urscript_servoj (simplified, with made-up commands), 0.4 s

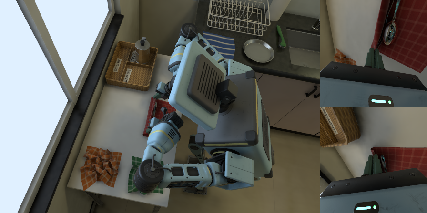R joints 136 44 -103 141 -119 85 11, 442 -158 49, 53 -1 -85, -85 1 -53, 2. L joints 141 22 -106 133 65 -84 23, 437 61 49, 54 -1 -84, -84 1 -54, 3. Torso joints 311. Base. Camera 369 554 1183, 3 -50 -87, -98 -19 7
right: servoj([2.3780, 0.7637, -1.7989, 2.4658, -2.0785, 1.4894, 0.1886])
right: rq_move(250)
left: servoj([2.4627, 0.3915, -1.8497, 2.3268, 1.1318, -1.4626, 0.4098])
left: rq_move(248)
set_torso([0.311])
set_base([0.000, 0.000, 0.0000])

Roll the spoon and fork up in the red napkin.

right: servoj([2.3731, 0.7641, -1.8043, 2.4924, -2.1151, 1.5025, 0.2178])
left: servoj([2.4618, 0.3837, -1.8538, 2.3514, 1.1052, -1.4815, 0.4462])
left: rq_move(247)
